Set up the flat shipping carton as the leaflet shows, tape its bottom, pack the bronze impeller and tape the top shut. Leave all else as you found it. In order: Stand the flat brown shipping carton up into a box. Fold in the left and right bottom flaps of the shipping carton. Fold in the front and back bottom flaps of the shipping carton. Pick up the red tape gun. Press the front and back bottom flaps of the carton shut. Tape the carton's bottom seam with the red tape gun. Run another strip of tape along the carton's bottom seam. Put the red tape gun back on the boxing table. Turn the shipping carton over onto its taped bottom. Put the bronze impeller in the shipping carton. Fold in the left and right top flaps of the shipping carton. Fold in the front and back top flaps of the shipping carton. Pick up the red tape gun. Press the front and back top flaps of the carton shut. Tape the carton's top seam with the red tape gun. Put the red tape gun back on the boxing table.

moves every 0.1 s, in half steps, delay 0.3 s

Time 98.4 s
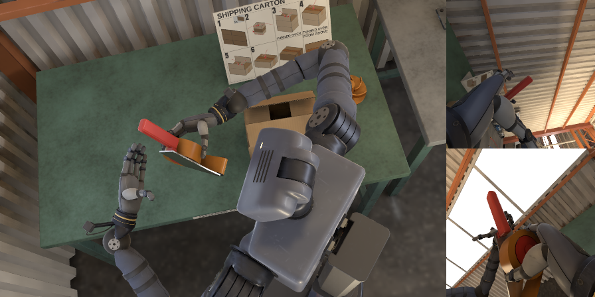C567 R438815380474500403404487526096t516492623i520608622m503608625r487606622l472605601e548808445 L419787358575446538535484408096t515536606i521370607m504369609r487369605l469375584e435841257

R501498498
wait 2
R501498498t496523501i499477505m501479501r504487503 L500498497
hold
L501500498
hold
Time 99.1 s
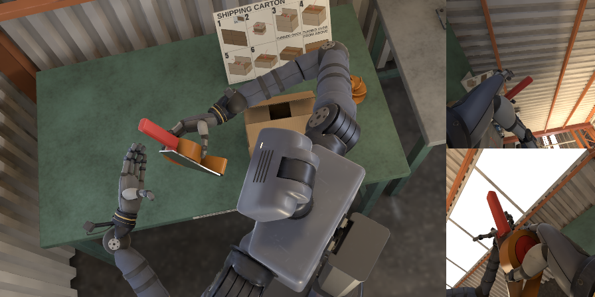C567 R438815380474499403404486526096t516492623i520608622m503608625r487606622l472605601e548809445 L419787358575446538535484408096t515536606i521370607m504369609r487369605l469375584e435842257

hold
B497500502
B487500507
R504496498 B472500515
L509496492499500502500 B458499522
R513492487 B448499528
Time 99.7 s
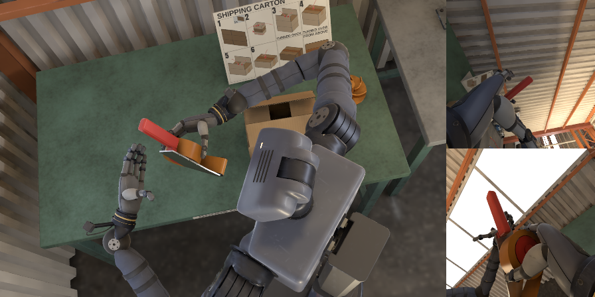C567 R438815380474499403404486526096t515492623i521608622m503608625r487606622l472605601e548809445 L419787357575446538535484408096t515536606i521370607m504369609r487369605l469375584e436841256

Rt495524501 B442498531
B440498532
L497500503 B442498530
B448499525
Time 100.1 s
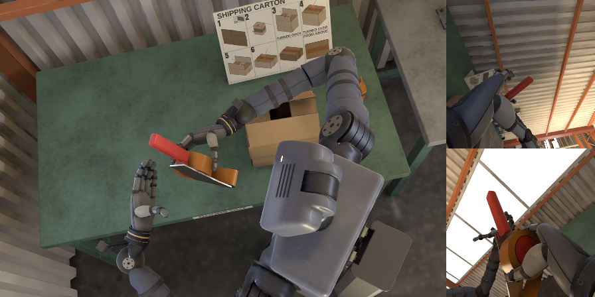C567 R448815367480499402403486520096t515492623i521608622m503608625r487606622l472605601e554809438 L430787343573446542540483410096t515536606i521370607m504369609r487369605l469375584e452841243

B457499521
B470499515
R497500503 B485500508
B496500497
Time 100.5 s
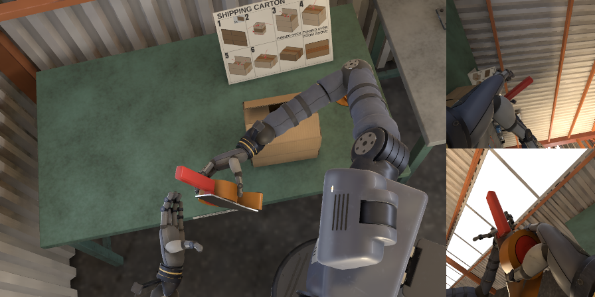C567 R465815347489500401402486511096t515492623i521608622m503608625r487606622l472605601e564809427 L449787322569446549548484414096t515536606i521370607m504369609r487369605l469375584e480841224

B500500487
B501500477
R504496501 L506498502 B501500467
R508494499 B500500457
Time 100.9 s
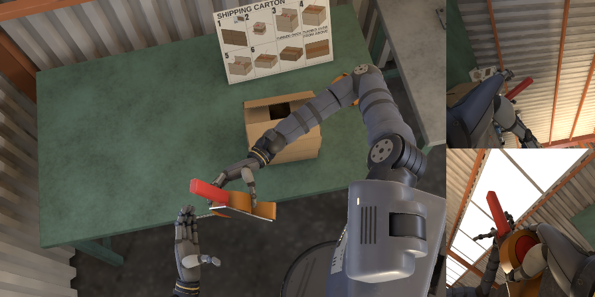C567 R472814341491500400401486509096t515492623i521608622m503608625r487606622l472605601e568809424 L457787315568446551550484415096t515536606i521370607m504369609r487369605l469375584e490841219

B500500447
B500500440
L499500504 B500500433
B500500428
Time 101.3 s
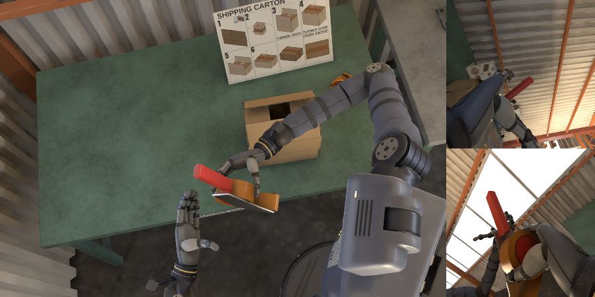C567 R476814350482500402403486518096t515492623i521608622m503608625r487606622l472605601e580808424 L459787326572446544542484411096t515536606i521370607m504369609r487369605l469375584e483841226

B500500423
R506498499 B500500421
B500500419
B500500419
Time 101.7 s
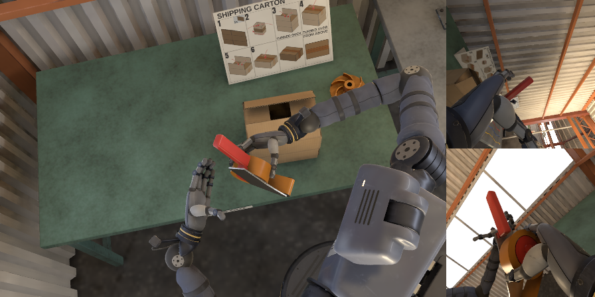C567 R489815367463500407408486536096t515492623i521608622m503608625r487606622l472605601e605808418 L467787346579446529524483404096t515536606i521370607m504369609r487369605l469375584e472841244

B500500420
B500500423
B500500428
R500496497 B500500433
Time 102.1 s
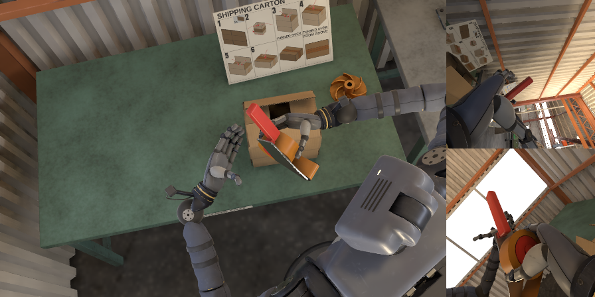C567 R510815382442500418419486557096t515492623i521608622m503608625r487606622l472605601e635808405 L483787368584446510501483401096t515536606i521370607m504369609r487369605l469375584e463841267

B500500440
B500500448
B500500457
L497500497 B500500467
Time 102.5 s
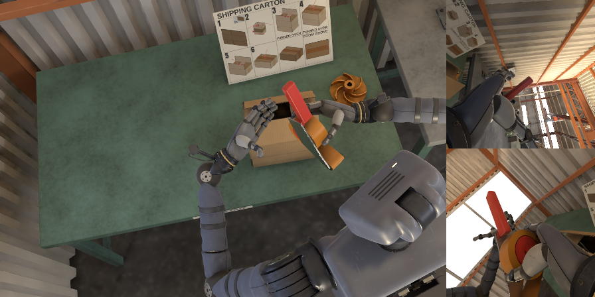C567 R531815392426499433433486573096t515492623i521608622m503608625r487606622l472605601e658808387 L502787384584446491479483404096t515536606i521370607m504369609r487369605l469375584e461841290

R497498497 B500500477
B500500488
L497500497
hold
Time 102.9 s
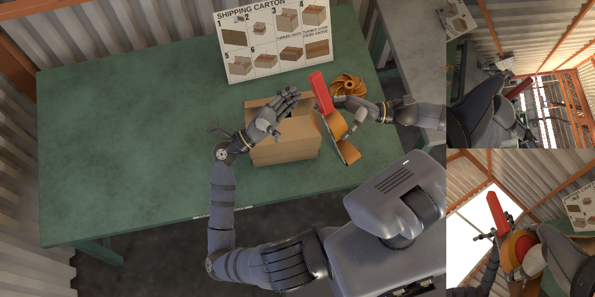C567 R544815396418499443444486582096t515492623i521608622m503608625r487606622l472605601e670808374 L515787391582446480467484407096t515536606i521370607m504369609r487369605l469375584e461841304

hold
hold
hold
L509498508t500497504i500504504m500505504r500505504l501503504
